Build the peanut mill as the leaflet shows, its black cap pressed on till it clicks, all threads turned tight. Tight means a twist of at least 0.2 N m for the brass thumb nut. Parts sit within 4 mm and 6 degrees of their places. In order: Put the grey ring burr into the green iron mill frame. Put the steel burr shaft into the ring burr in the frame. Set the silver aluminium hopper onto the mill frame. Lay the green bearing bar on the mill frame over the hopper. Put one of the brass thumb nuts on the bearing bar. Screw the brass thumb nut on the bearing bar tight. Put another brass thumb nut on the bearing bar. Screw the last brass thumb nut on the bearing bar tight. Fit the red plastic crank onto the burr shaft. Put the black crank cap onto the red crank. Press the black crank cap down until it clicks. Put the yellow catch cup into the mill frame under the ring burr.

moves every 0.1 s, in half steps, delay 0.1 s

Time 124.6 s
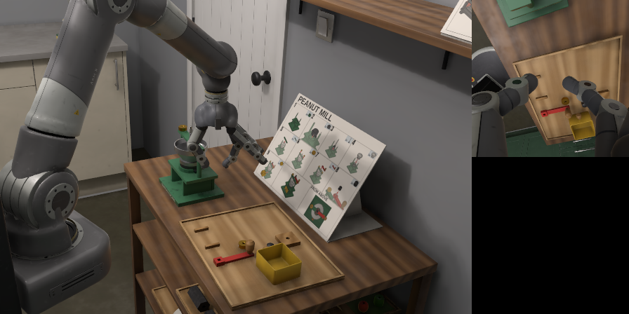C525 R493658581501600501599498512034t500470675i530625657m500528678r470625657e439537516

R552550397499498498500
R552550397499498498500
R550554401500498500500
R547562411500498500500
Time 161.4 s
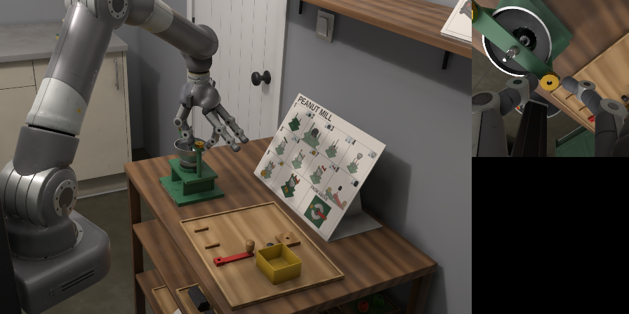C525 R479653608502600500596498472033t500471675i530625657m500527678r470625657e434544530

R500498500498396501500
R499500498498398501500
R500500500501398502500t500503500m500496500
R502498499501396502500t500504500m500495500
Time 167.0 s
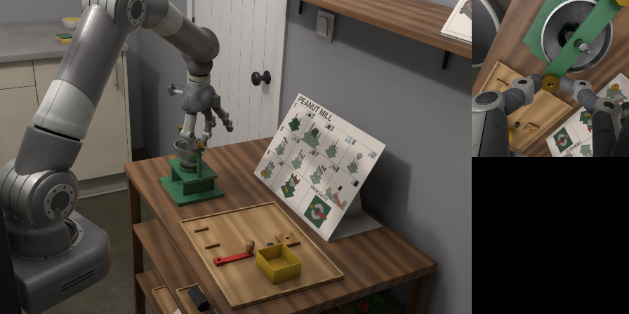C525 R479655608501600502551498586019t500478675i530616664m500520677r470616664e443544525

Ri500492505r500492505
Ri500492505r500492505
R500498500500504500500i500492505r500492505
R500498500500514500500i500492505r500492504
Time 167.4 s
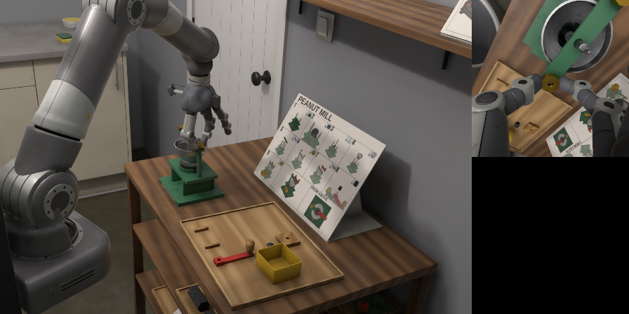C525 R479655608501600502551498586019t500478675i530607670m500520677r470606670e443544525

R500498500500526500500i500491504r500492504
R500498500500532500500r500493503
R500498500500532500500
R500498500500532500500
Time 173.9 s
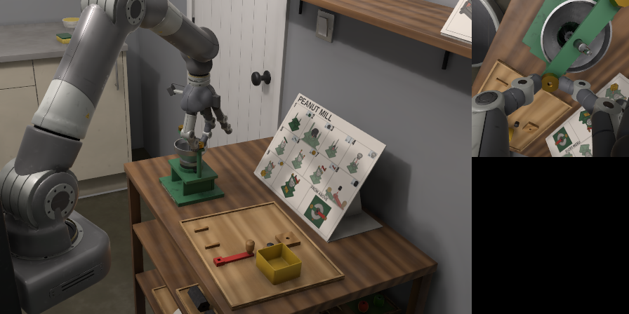C525 R479654608501600502551498586018t500477675i530612667m500519677r470610669e442544525

Ri500492504r500501499
R500498500500504500500i500494503
R500498500500514500500i500494503r500498501
R500498500500526500500i500494503r500496502
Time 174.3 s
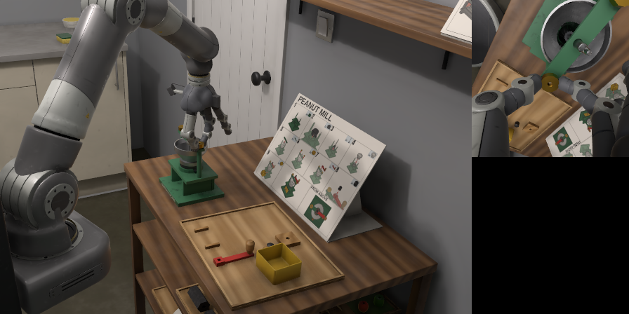C525 R479654608501600502551498586018t500477675i530602673m500519677r470608670e442544525

R500498500500532500500
R500498500500532500500i500496502r500495502
R500498500500524500500r500495502
R500498500500516500500r500495503
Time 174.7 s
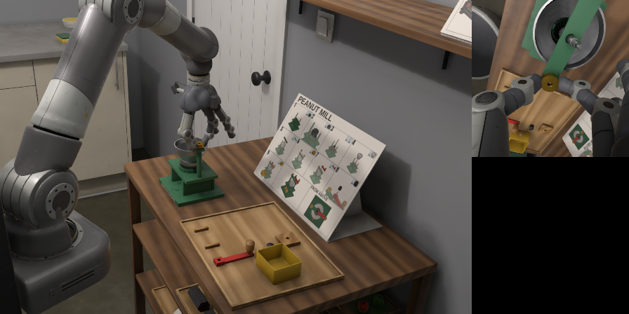C525 R479654608501600502568498573019t500477675i530596676m500519677r470603673e441544526

R500500500500500500500r500494503
hold
Rr500498501
Rr500498500
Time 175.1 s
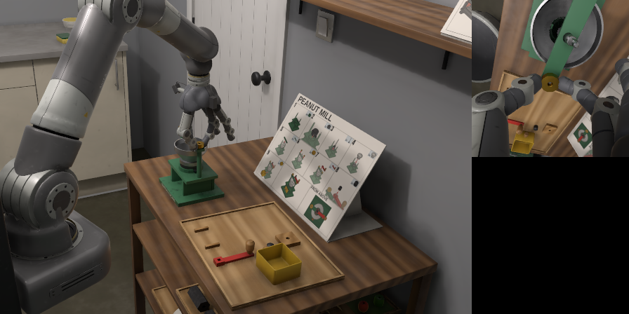C525 R479654608501600502570498571019t500477675i530595677m500519677r470596676e441543526

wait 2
R500498500500512500500
R500498500500524500500
R500498500500532500500
R500498500500534500500
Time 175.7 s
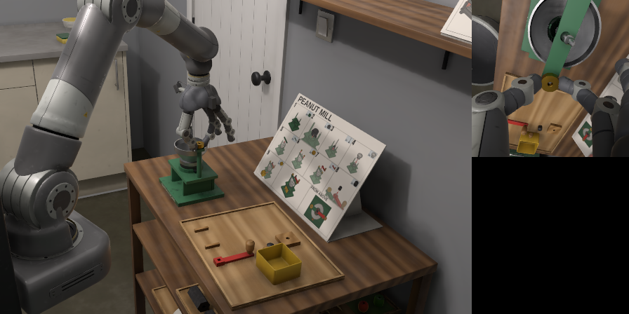C525 R479654608501600501574498567019t500477675i530595677m500520677r470594676e440543526

R500498500500536500500
R500498500500536500500
R500500500500494500500
hold
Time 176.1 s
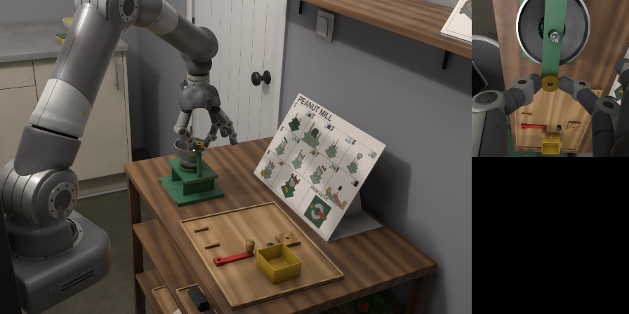C525 R479654608502600501589498545019t500477675i530595677m500520677r470594676e438543527

hold
hold
hold
R500498500500514500500
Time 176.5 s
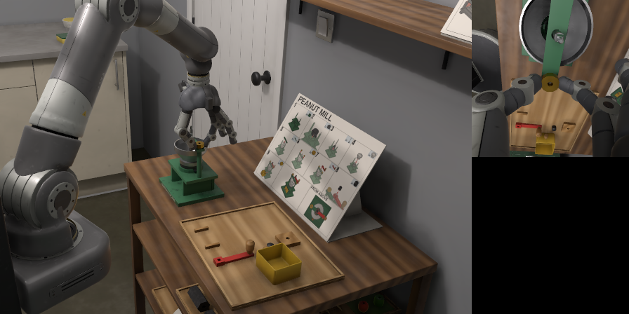C525 R479654608502600501585498553019t500477675i530595677m500519677r470594676e439543527

R500498500500524500500
R500498500498528501500
R500498500498530501500
R500500500502490499500
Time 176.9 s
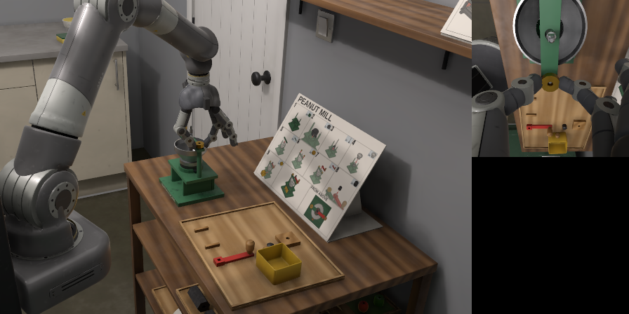C525 R479654608502600501591498541019t500477675i530595677m500520677r470594676e438544528

hold
hold
hold
hold
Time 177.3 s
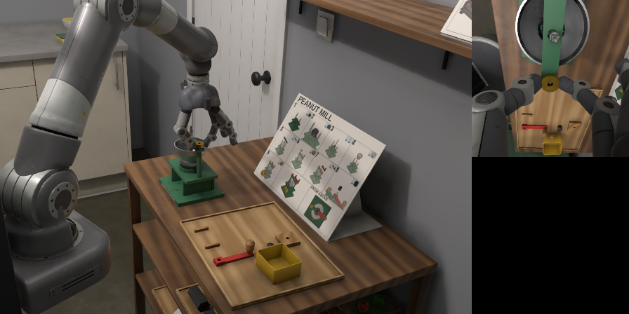C525 R479654608502600501589497546019t500477675i530595677m500520677r470594676e438543527

Rt500514495m500479492
Rt500501500m500498500
Rt500499500m500501500
Rt500498500m500502500
Rt500497499m500503499
Rt500495500i500507497m500505500r500507497
Rt500495500i500517491m500505500r500519490
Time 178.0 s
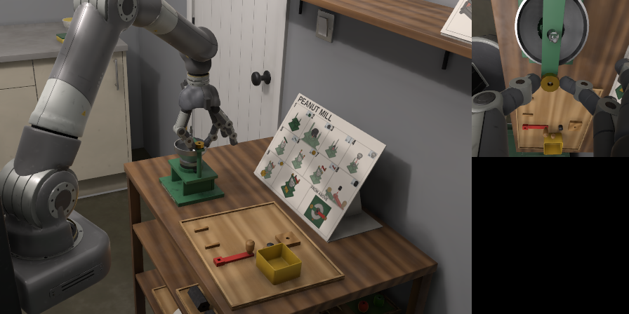C525 R479654608502600501589497545026t500474676i530595676m500523678r470594676e438543527

Rt500497500i500521487r500518490
Ri500518487r500516490
Ri500514489r500513490
Rr500511492
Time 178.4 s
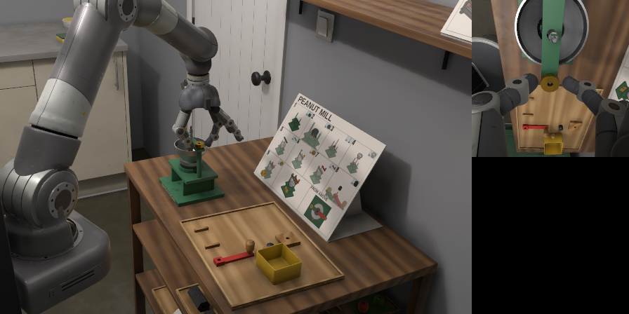C525 R479654608502600501589497545034t500470676i530617664m500528678r470614665e438543527

Ri500506495r500508494
hold
Rr500501499
hold
R500494500
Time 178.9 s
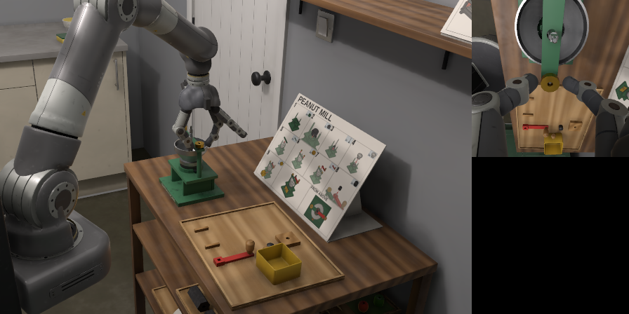C525 R479654608502600501589498545034t500470676i530624657m500528678r470624657e438543527

R502480499r500502498
R503464493
R509452481500498500500
R517460466500494500500t500499500r500503497
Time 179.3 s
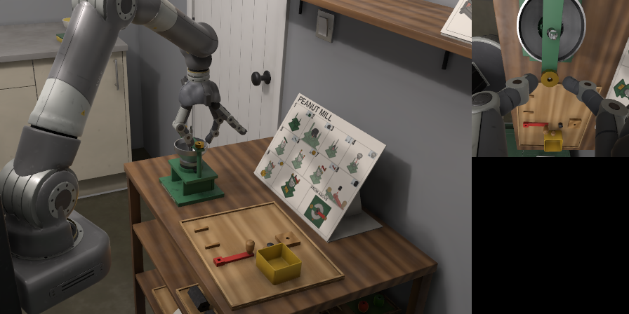C525 R480650608502600501589497545034t500470676i530624657m500528678r470622659e438542525

R528486446500490500500
R536514426500488500500
R544532413500486500500
R550540404500486500500
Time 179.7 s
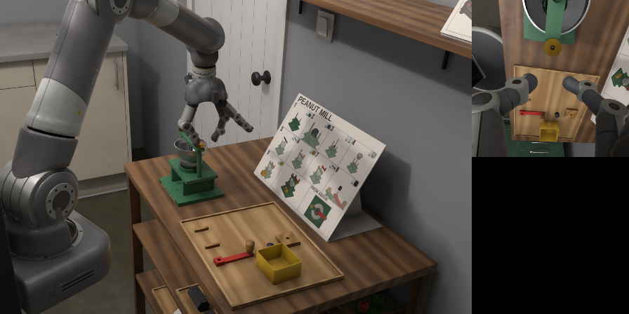C525 R485647596502600502586497551035t500470676i530624657m500528678r470622659e437538517

R550544401499484498500
R549546399499484498500
R549546399500484500500
R549544399500484500500
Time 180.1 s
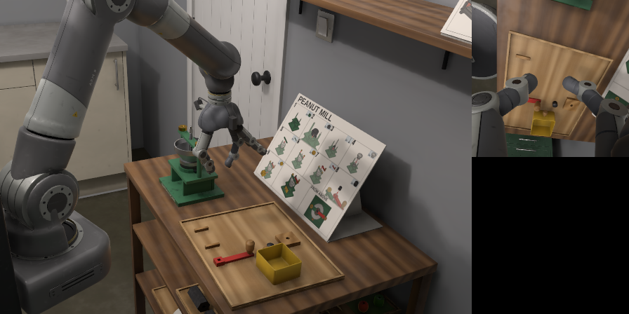C525 R495655577503600502580496560035t500470676i530624657m500528678r470622659e440535509

R549546399499484498500
R549544402500484497500
R549544402502484499500
R543546411500486500500
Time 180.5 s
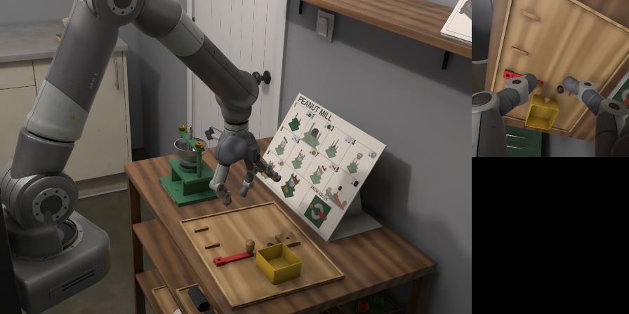C525 R506665555503600503572496570035t500470676i530624657m500528678r470622659e445535503

R533550433499490498500
R521548461499494498500
R509540481
R503528493
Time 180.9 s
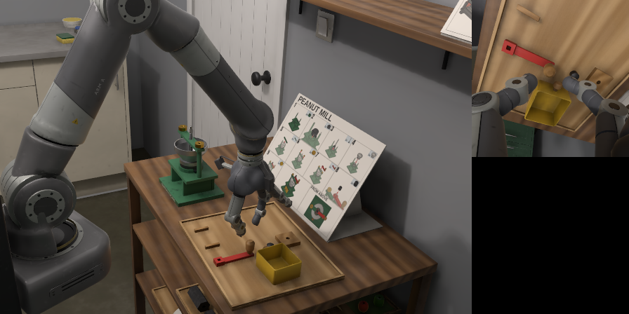C525 R515677537503600504564495577035t500470676i530624657m500528678r470622659e453537500

hold
hold
hold
hold
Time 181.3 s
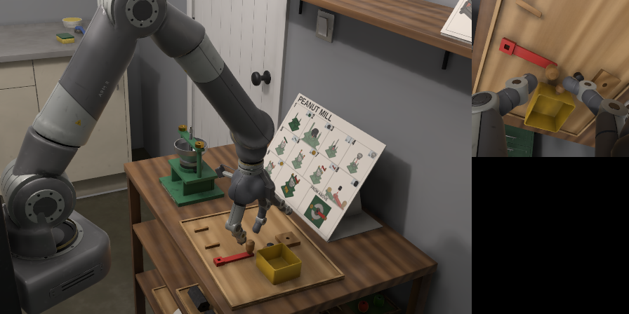C525 R515681536503600504564495577035t500470676i530624657m500528678r470622659e455539501

R502512503500498500500
R503524505502498499500
R505532504502498499500
R502534503
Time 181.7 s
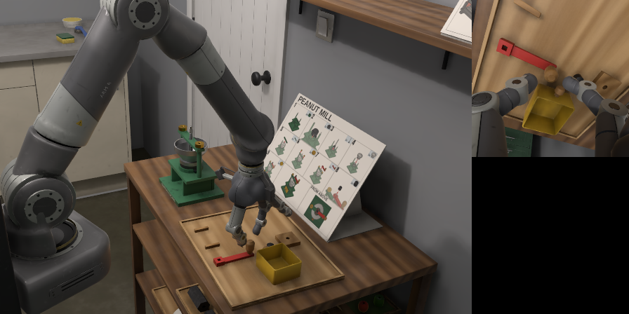C525 R515683537503600504564495577035t500470676i530624657m500528678r470622659e457540502

R501528502
R500518500
R500508500
hold
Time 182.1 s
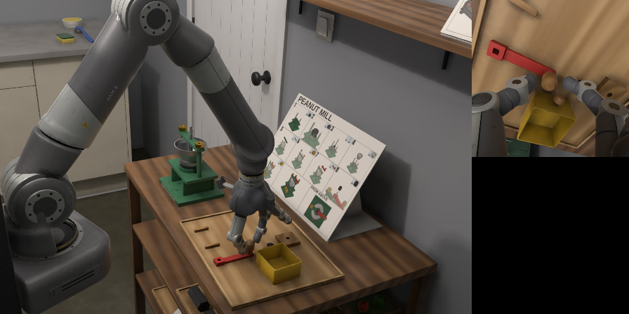C525 R516689537504600504563495578035t500470676i530624657m500528678r470622659e461543504

hold
Rt500504500m500496500r500503498
Rt500512500m500488500
hold
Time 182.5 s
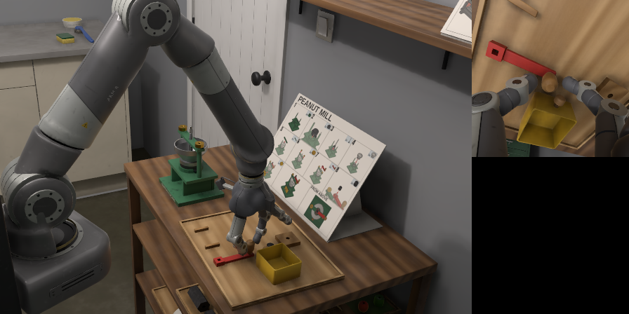C525 R516690537504600504563494577032t500471676i530624657m500526678r470623658e461543504

Rt500503499m500496499r500501499
Rt500510496i500495504m500485493r500496504
Rt500518492i500493506m500471486r500493506
Rt500524489i500493506m500464481r500493506
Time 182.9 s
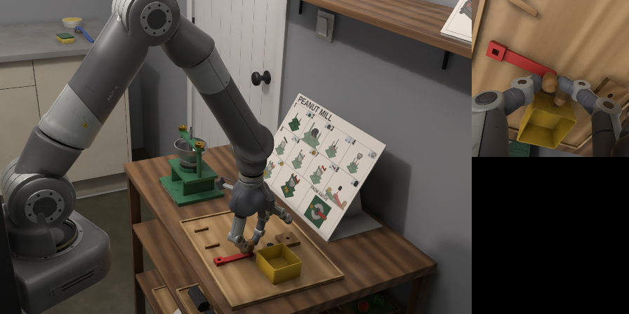C525 R516690537504600504563494577018t500478675i530622659m500519677r470623659e461543504

Ri500492506m500466483r500492506
Rt500524490i500492506m500466483r500492506
Rt500523490i500492506r500492506
Ri500492505r500492505
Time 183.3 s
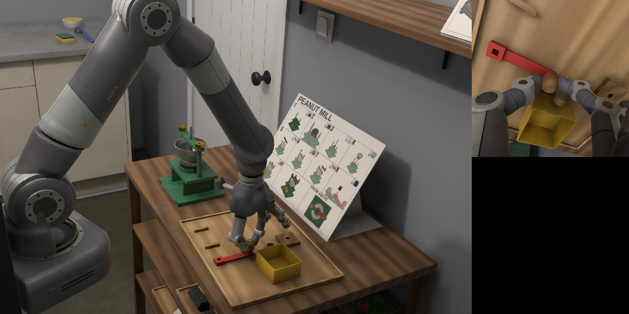C525 R516690538504600504563494577016t500479675i530613666m500518677r470613666e461543504

R500498500i500492505m500465482r500492505
R500486500i500492505r500493504
R498470504500502500500i500492505r500493504
R492452516500510500500
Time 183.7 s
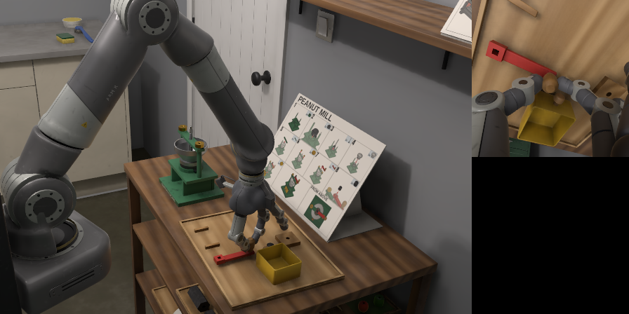C525 R516688538504600504563494577016t500479675i530604672m500518677r470604672e460542503

R483438531500522500500i500497501r500495502
R472432554500536500500
R463430573498548501500i500499500r500497501
R460428582498552501500i500497501r500496502
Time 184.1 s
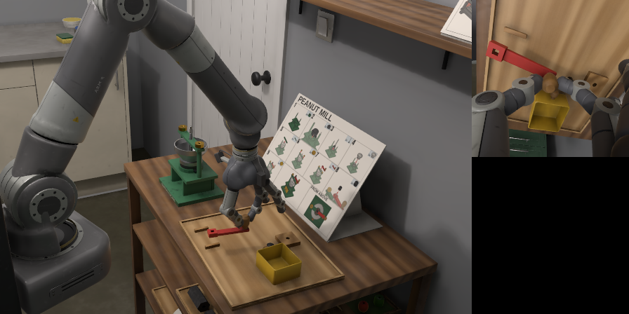C525 R511674547505600504578494562016t500479675i530599675m500518677r470598675e451537504

R459426585500554500500
R457426582501554502500i500496501
R459428580500554503500
R460428582498554501500
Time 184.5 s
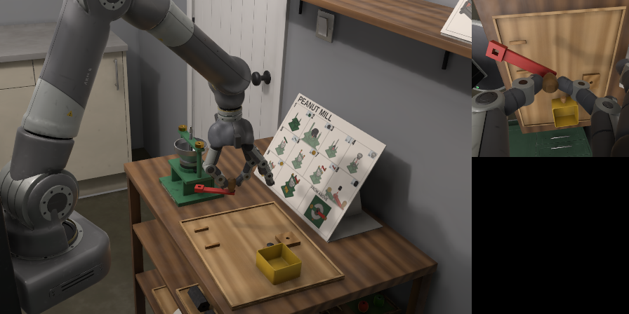C525 R503660563505600502595494530016t500479675i530596676m500518677r470595676e439534507

R461428584500554500500
R460426582501554502500
R460428582501554502500
R460432579500552500500
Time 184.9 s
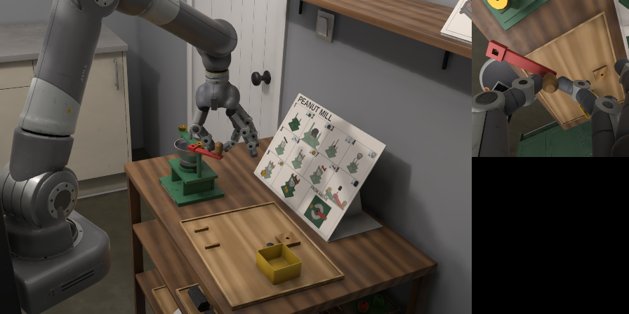C525 R493641583505600500598495483016t500479675i530594676m500518677r470594677e433534512

R461436576500550500500
R466452566500544500500
R475474554501536502500
R483508539501524502500
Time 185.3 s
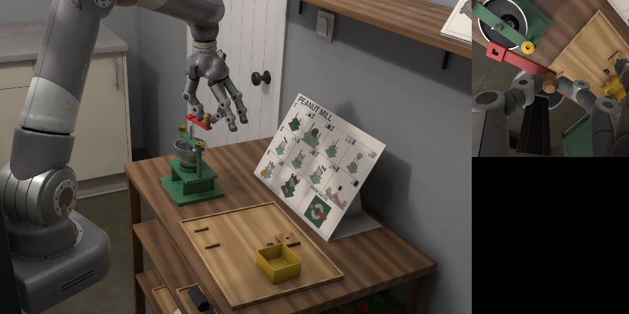C525 R485629599505600498586495449016t500479675i530594676m500518677r470594677e430536519

R488534525500516500500
R494540512
R500532503
R500518497503500500500
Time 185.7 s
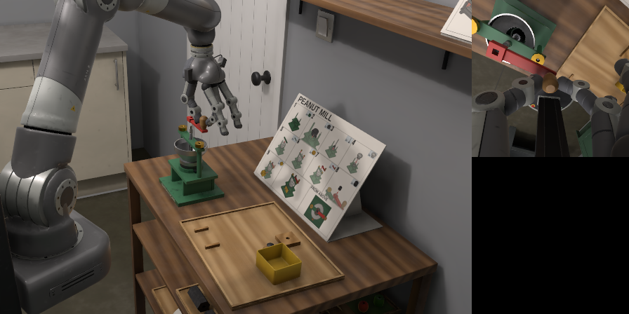C525 R482635604504600497580495440016t500479675i530594676m500518677r470594677e430539525

hold
hold
R500500500
hold
R498504501
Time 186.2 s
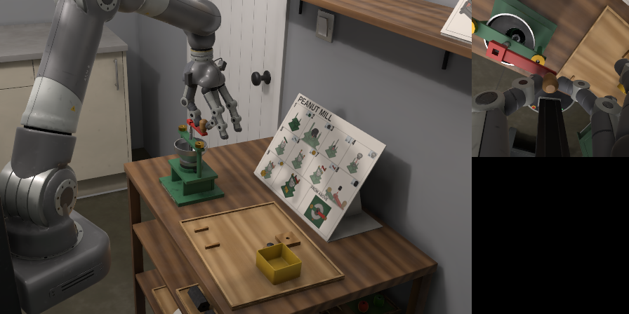C525 R483637604504600498580496440016t500479675i530594676m500518677r470594677e430539525

R497508500499500498500
R497510500
R497510500
R500512500
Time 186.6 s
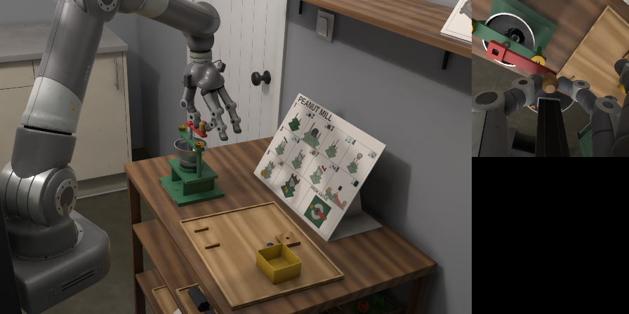C525 R482638604505600497580495440016t500479675i530594676m500518677r470594677e430540525

R500512500
R500510500
R500510500
R500510500
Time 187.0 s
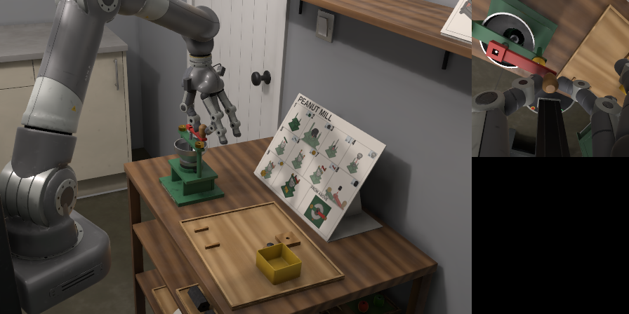C525 R482641604505600497580495440016t500479675i530594676m500518677r470594677e430540526

R500510500
R500510500
R499510498
hold
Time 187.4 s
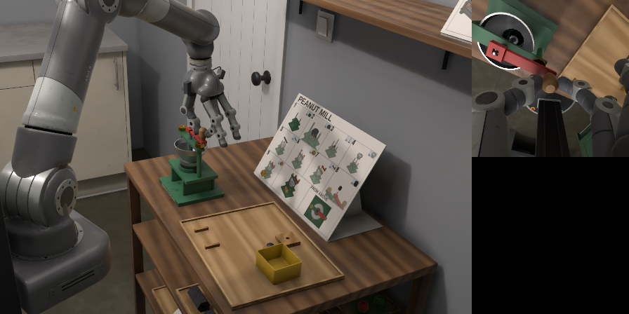C525 R482643604505600497580495440016t500479675i530594676m500518677r470594677e430541527

hold
hold
hold
Rt500514494m500478491
Rt500502499m500496499
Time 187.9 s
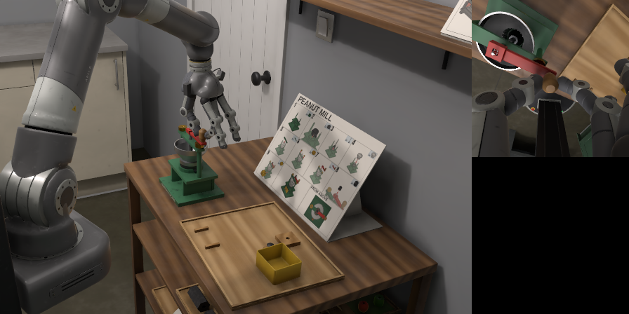C525 R482644604505600498580495440016t500479675i530594676m500518677r470594677e430541527

Rt500499500m500501500
Rt500498500m500502500
Rt500497500m500503500
Rt500494500i500506498m500505500r500506497
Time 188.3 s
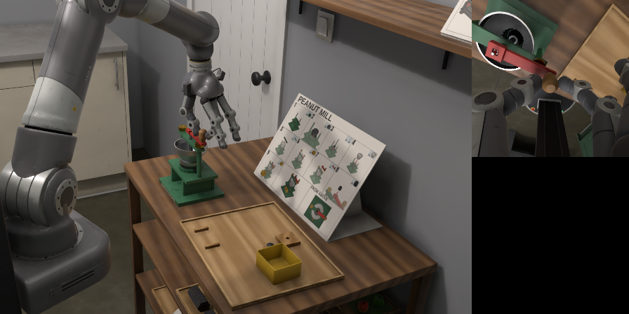C525 R482644604505600497580495440020t500477675i530594676m500520677r470594677e430541527

Rt500494500i500518491m500506500r500517491
Ri500518490r500520488
Rt500498501i500516490r500519487
Rt500499501i500515489r500514489
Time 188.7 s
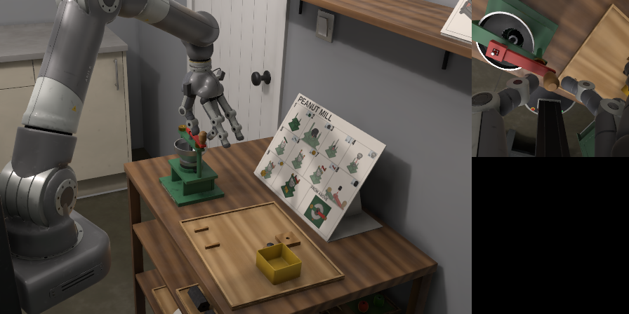C525 R482644604505600497580495440032t500471675i530608669m500526678r470608669e430541527

Rr500510492
Ri500508494r500506495
Rr500504497
hold
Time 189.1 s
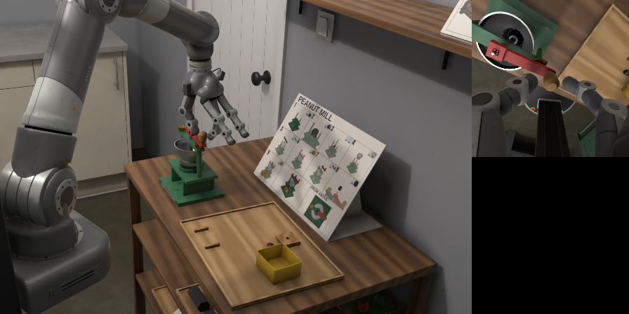C525 R482644604505600497580495440034t500470676i530624658m500527678r470623658e430541527

Ri500501499
R500494500
R502482499
R503462498
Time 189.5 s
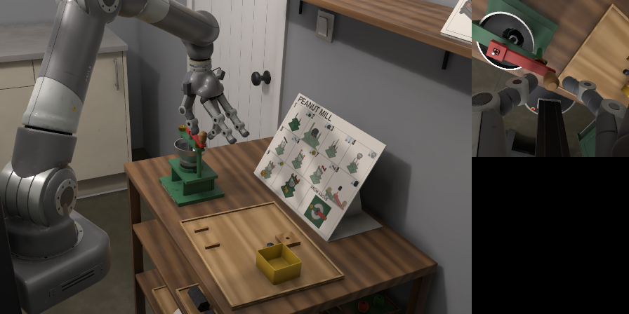C525 R482643604505600497580495440034t500470676i530623659m500527678r470625657e430541526

R505442494
R511436485500498500500
R524452471500496500500t500506498i500501499m500493498r500498502
R536480457501496502500t500502500i500502498m500500501r500499500
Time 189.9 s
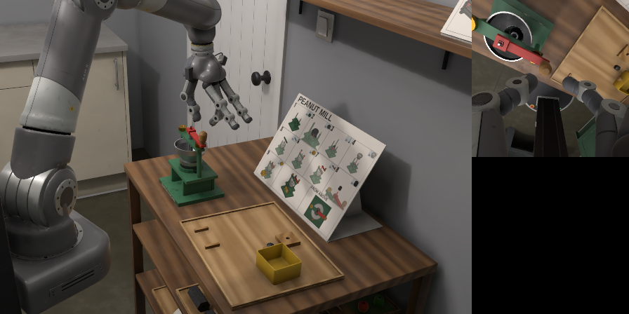C525 R484631601505600498581495441034t500470676i530623659m500527677r470625657e429538523

R547518442501496502500t500504499i500501499m500495499r500499501
R555548432498496501500t500512497i500499501m500484495r500497503
R559566427498496501500t500501500i500502498m500498500r500503497
R560574426501494502500t500507498i500500499m500490497r500500499
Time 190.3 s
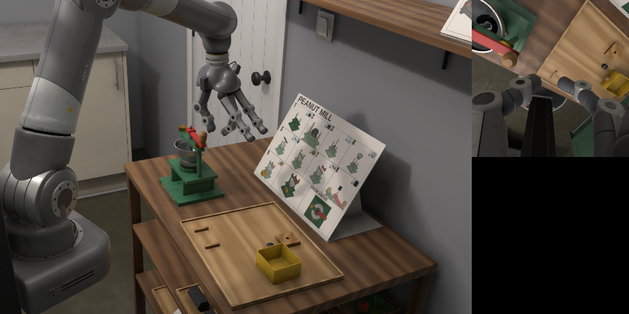C525 R493635590504600498582496444022t500475675i530622660m500520676r470622660e432536517

R560576426501494502500t500495502i500503497m500509504r500503497
R560576426500494500500i500505496
R559576427500494500500i500505496m500508503
R559576427500496500500i500504496
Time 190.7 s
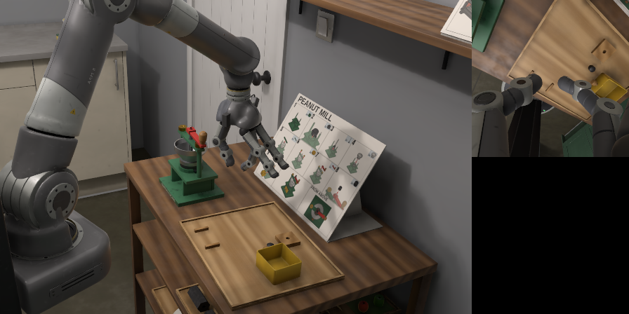C525 R508654572503600498585497448024t500475675i530622659m500522678r470624657e439538516

R560574426502496499500
R560576426502494499500i500502498
R559574424501494502500i500504496
R555574432501496502500
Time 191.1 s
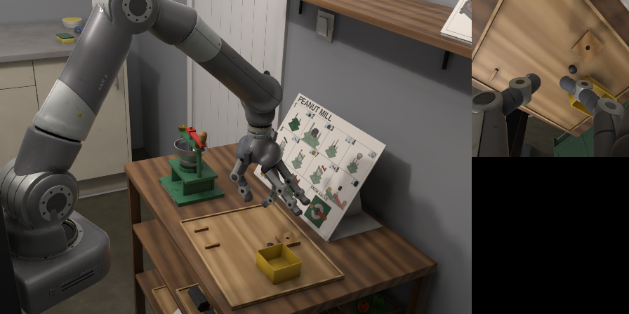C525 R521671555502600499588498452026t500474676i530622660m500524678r470625657e450542517

R542570448500498500500
R526562467499498498500
R511548485
R504532495
